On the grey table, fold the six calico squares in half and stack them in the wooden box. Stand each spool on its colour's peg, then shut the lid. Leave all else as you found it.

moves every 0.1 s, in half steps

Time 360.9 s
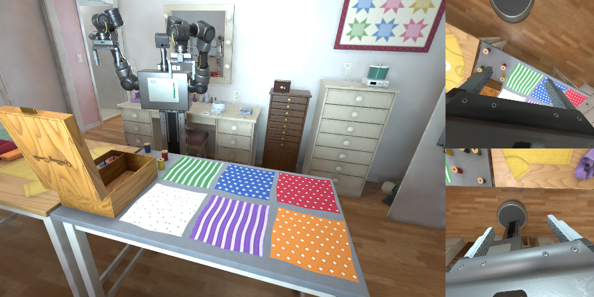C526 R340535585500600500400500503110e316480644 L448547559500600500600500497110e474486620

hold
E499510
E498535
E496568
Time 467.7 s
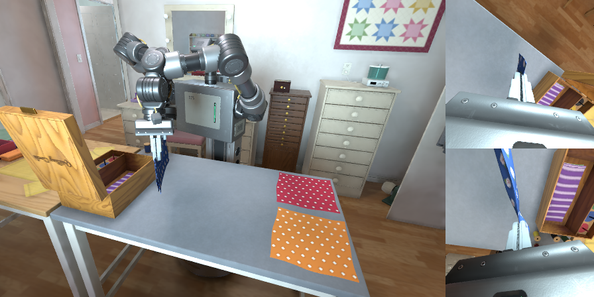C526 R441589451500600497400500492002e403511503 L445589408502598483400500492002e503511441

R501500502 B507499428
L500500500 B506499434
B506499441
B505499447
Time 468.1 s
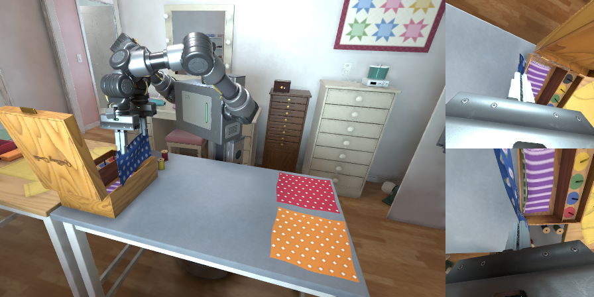C526 R419590462500600497401500512002e392511521 L414589419498598483401500512002e478511439

R503498500 B504500455
L504500499 B503500461
B503500470
R501500498 B502500480
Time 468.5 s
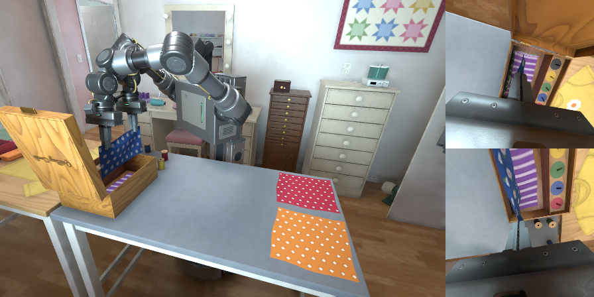C526 R408589470499600497403500524002e388511531 L398589428496598483403500524002e464511440

R503500497 B501500489
L504500498
L504498498
hold
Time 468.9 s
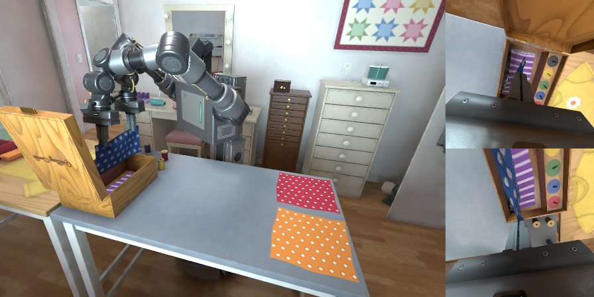C526 R407589471499600497403500526002e388511533 L396589429495598483403500526002e461511440

hold
hold
hold
hold
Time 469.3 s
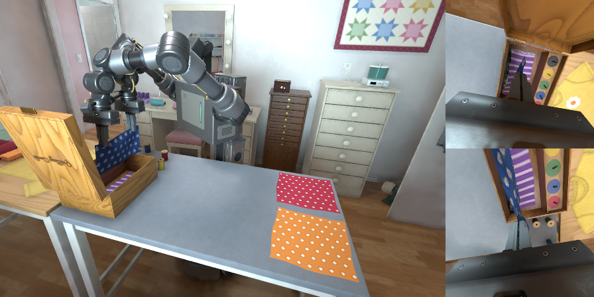C526 R407589471499600497403500526002e388511533 L396589429496598483403500526002e462511440

hold
hold
hold
hold
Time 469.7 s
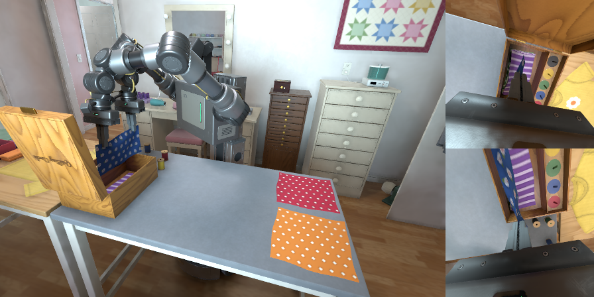C526 R407589471499600497403500526002e388511533 L396589429496598483403500526002e462511440

hold
hold
hold
hold
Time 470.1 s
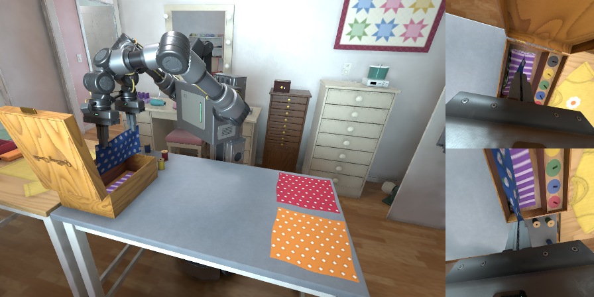C526 R407589471499600497403500526002e388511533 L396589429496598483403500526002e462511440

hold
hold
hold
hold
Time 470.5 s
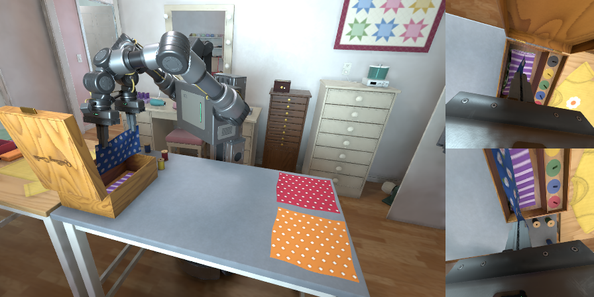C526 R407589471499600497403500526002e388511533 L396589429496598483403500526002e462511440

hold
R502504497 L502504497
R506510492 L506510492
R511518486 L508518486
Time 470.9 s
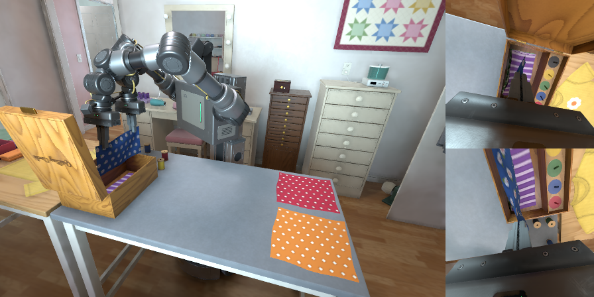C526 R408591470499600497403500526002e388511532 L397591428496598483403500526002e462511439

R514524483500502500500 L510524485500502500500
R514528483 L511528483
R513530487 L511528486
R512530492 L510530490
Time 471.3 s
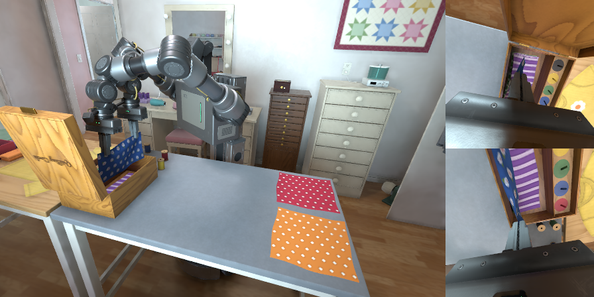C526 R410596467499600497404500527002e389515528 L399596425495598483404500527002e463514435

R511532496 L508532496
R510532497 L508532499
R508532499 L508532499
R507534498498500499500 L510534497
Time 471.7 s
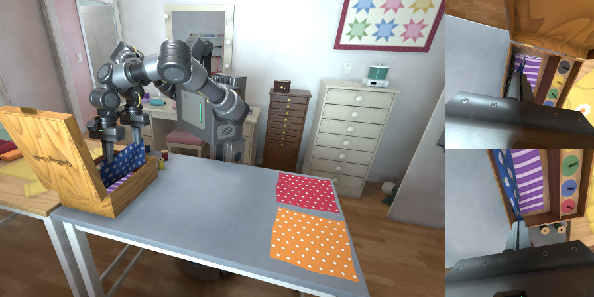C526 R412603466499600497404500526002e389519525 L401603425496598483404500527002e464517432

R507534498 L508534496
R506534499 L507534498
R506532499 L506534499
R506534499e502514488 L503534500
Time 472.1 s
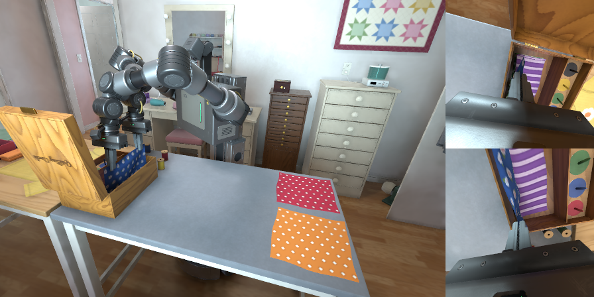C526 R413610466500600496404501526002e387523523 L402610424496598483404500527002e463520429

R503534500e500514490 L503534500
R500534500 L502534501
R499534502 L499532502
R492530504 L490530503
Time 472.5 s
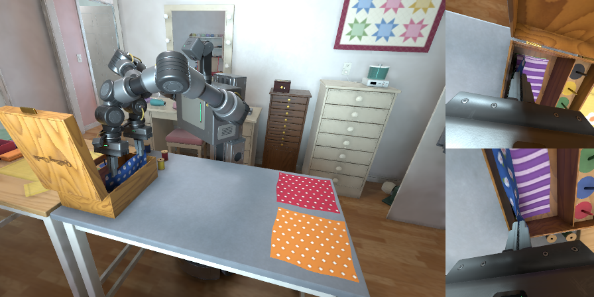C526 R413617466499600496404500526002e386527521 L402617424496598483404500527002e462524427

R482524506 L483526505
R477522507 L477522507
R474522507 L473520509
R474522507 L474520507
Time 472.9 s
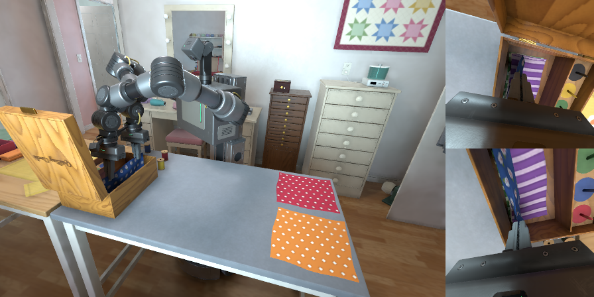C526 R409621467499600496404501526002e383530522 L397621425496598483404500527002e458528428

R475522508 L477522507e475514516
R475522508 L477524507
R475522508 L475524508
R477524507 L475524508
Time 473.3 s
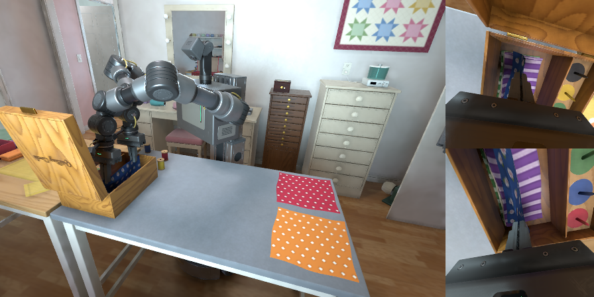C526 R404626469500600496404501526002e379533523 L392626427496599483404500527002e452532431

R477526507 L477524507
R477524507 L478524505
R477524507 L478526505e480536502
R479526507 L477524507
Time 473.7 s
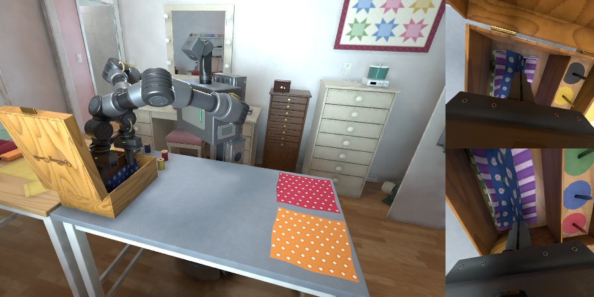C526 R399631470500600496404501526002e376536524 L388631428496599483404500527002e448537433

R478526505 L477526507
R478524505 L479526507
R478524508 L479526507
R478526508 L478526508
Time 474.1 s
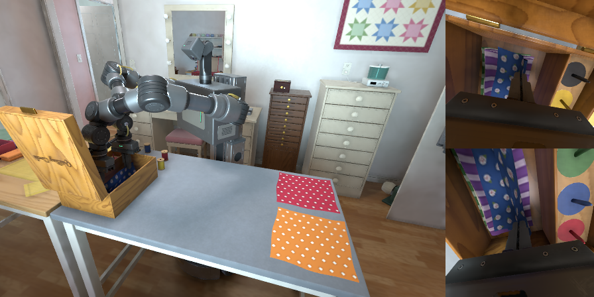C526 R395636471500600496404501526002e373540525 L383636429496598483404500527002e444543435

R477526507 L477526507
R478526505 L477526507
R479524507e492512504 L479524507
R482520506e496506502 L483520505
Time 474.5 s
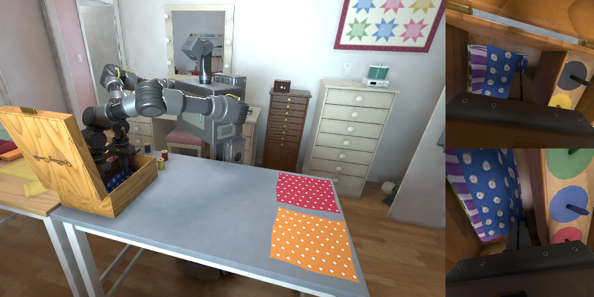C526 R390641472500600496404501526002e370543526 L379641431496599483404500527002e440548439

R486514504e496506502 L488514503
R493508502 L493508502
hold
hold
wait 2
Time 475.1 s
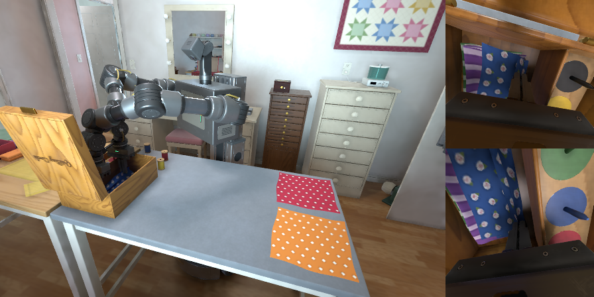C526 R389643473499600496404500526002e369544526 L378643431495598483404500527002e438550441

R506490499 L504490498
R510480497 L508480496
R515468497502500501500 L515468497
R519460495 L521460496500498500500
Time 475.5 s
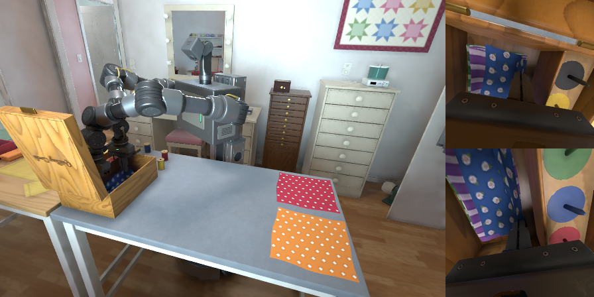C526 R391640472499600496404500526002e371542526 L379640430495598483404500527002e440547439

R523456493 L523456493
R525456492 L525456492
R526456493 L526458493
R526458493 L526458493
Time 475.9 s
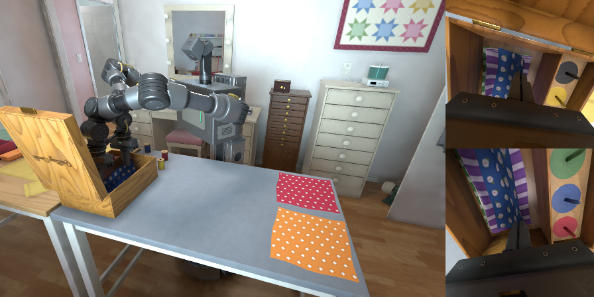C526 R395631471499600497404500526002e374537526 L384631429495598483403500526002e445540435

R528460494 L527458491
R529460492 L529458492
R529460492e527468496 L529460492
R530460491 L529460492
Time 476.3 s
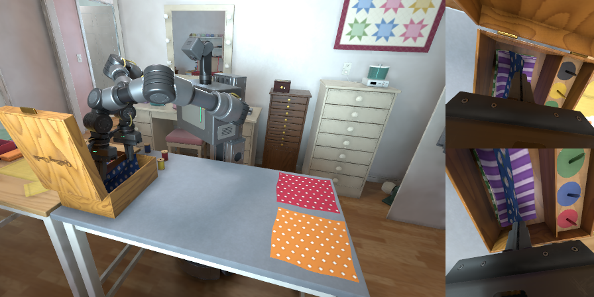C526 R401623469499600497404500526002e378531525 L389623428495598483403500526002e450534432

R530460491 L530460491
R532460492 L532460492
R532460492 L532462492
R529464492 L532462492
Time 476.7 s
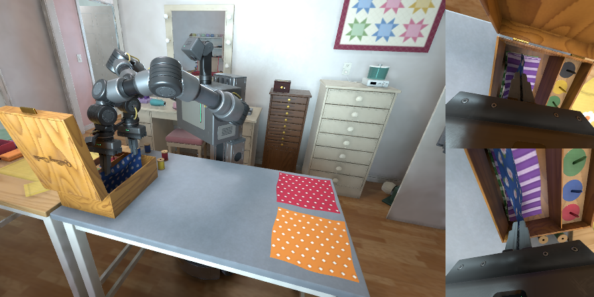C526 R407615468499600497404500526002e383526524 L395615426495598483403500526002e457528429

R525470492 L526468493
R519478495 L519476495
R511488499
R503494500
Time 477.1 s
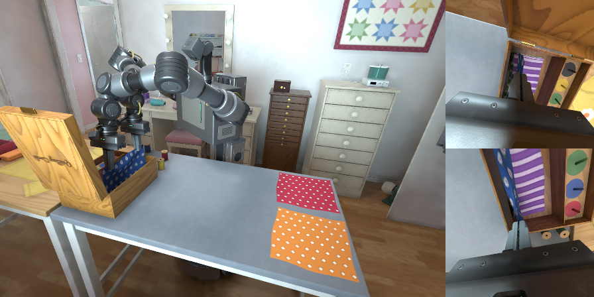C526 R411610467499600497404500526002e386523523 L400610425495598483403500526002e461524427

hold
R500500500
hold
L501498498
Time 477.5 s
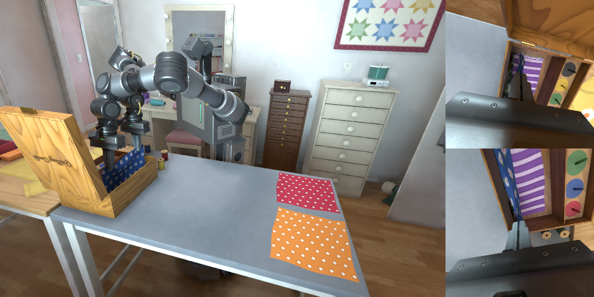C526 R411610467499600497404500526002e386523523 L399610425496598483403500526002e461524428

hold
hold
hold
hold
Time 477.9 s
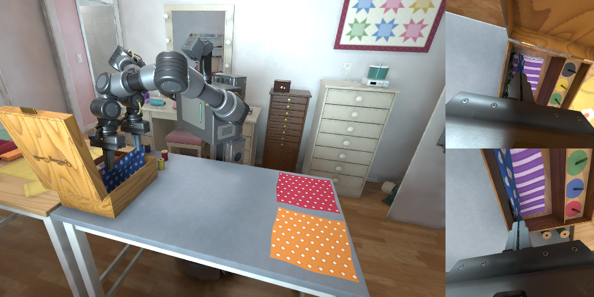C526 R411610467499600497404500526002e386523523 L400610425496598483403500526002e461524428

hold
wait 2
R506500499 L506502499
R511502496 L512502497
R519504495 L519504495
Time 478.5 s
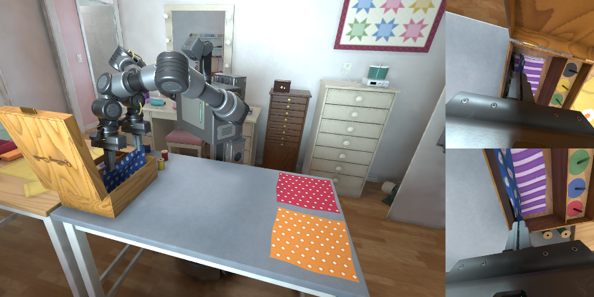C526 R412610466499600497404500526002e387524523 L401610424496598483403500526002e462524427

R523508493 L523508493
R523514493 L523514493
R521518493 L522518495
R514522496 L515522497
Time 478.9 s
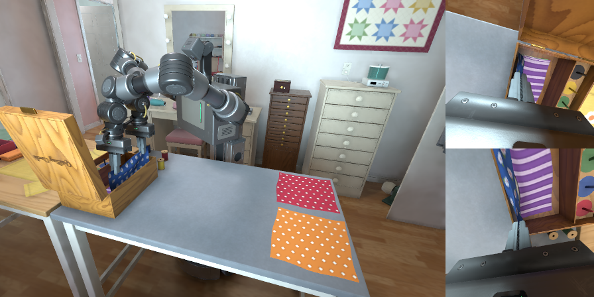C526 R417613465499600497404500526002e389525520 L406613423495598483403500526002e466525423

R508526499 L508524499
R502526501 L500526500
R493524502 L493524502502502501500
R486520504 L486520504
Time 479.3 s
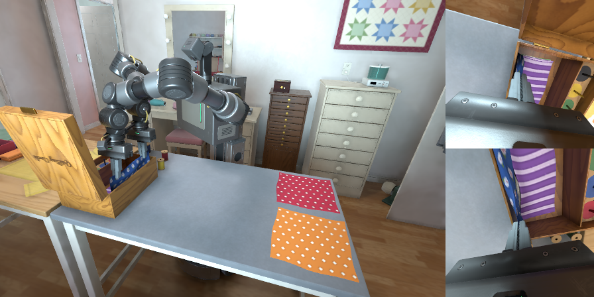C526 R417618465499600497404500527002e388529518 L405618423495599484404500527002e465528422

R479516507 L479516507
R475514508e484502510 L477514507
R475514508 L474512507
R475514508 L475514508
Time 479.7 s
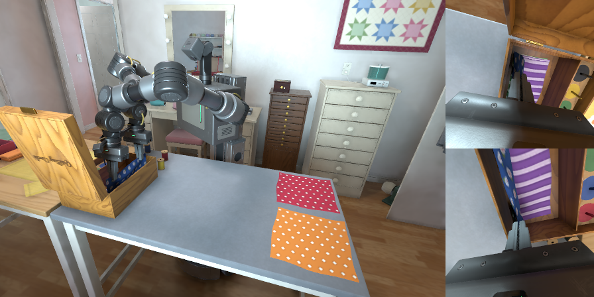C526 R412621466499600497404500526002e385530520 L400621424495599484404500527002e461531423

R477514507 L477516507
R477516507 L477516507
R477516507 L477516507
R478516505 L477516507
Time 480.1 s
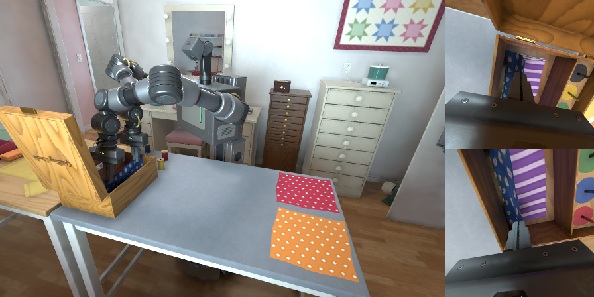C526 R407624468499600497404500526002e382532521 L396624426495599484404500527002e456534426

R479516507 L479518507
R483516505 L483514505
R488512506 L488510503
R493506502 L493506502
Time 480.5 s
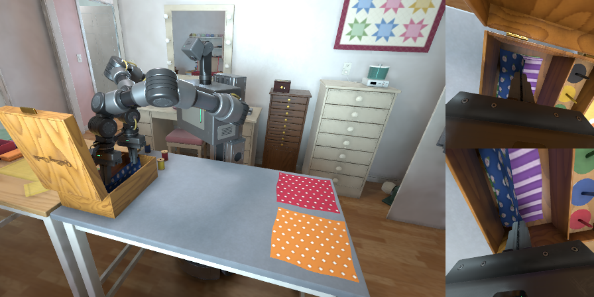C526 R404627469499600497404500526002e379534522 L393627426495599484404499527002e453536428

hold
hold
hold
hold
R496504502 L496504502
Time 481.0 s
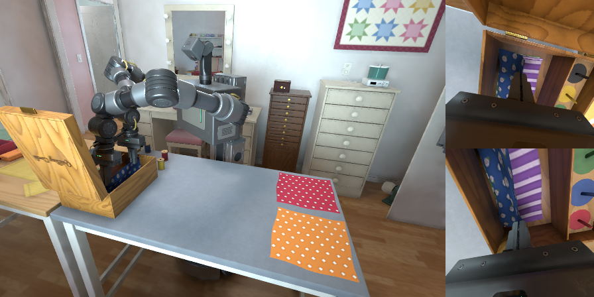C526 R404627468499600497404500526002e379534522 L392627427495599484404499527002e453537428

R489508504 L490508503
R482516506 L483516505
R479520507 L479520507498500499500
R478524508 L478524508
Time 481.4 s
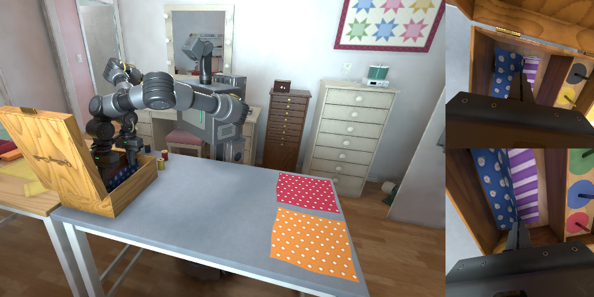C526 R401631469499600497404500526002e377536523 L389631428496599484404500527002e450539430

R477524507 L477524507
R477524507 L478524505499500502500
R478524505 L478524505
R479524507 L479526507
